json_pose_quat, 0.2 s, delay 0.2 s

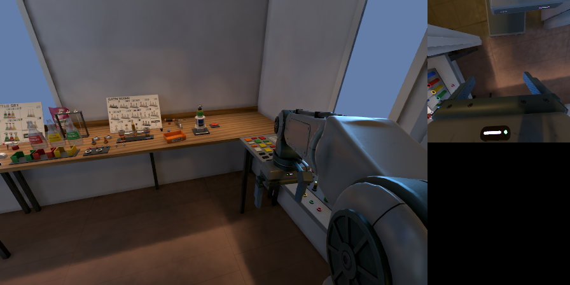R 380 -110 270, 0 0 -100, 0 100 0, 110. Base. Camera 14 135 655, 88 -15 -45, -16 -99 0
{"arm": {"position": [0.380, -0.110, 0.270], "rotation": [0.000, 0.000, -1.000, 0.000], "gripper": 0.110}, "base": [0.000, 0.000, 0.000]}

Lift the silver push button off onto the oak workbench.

{"arm": {"position": [0.380, -0.110, 0.312]}}
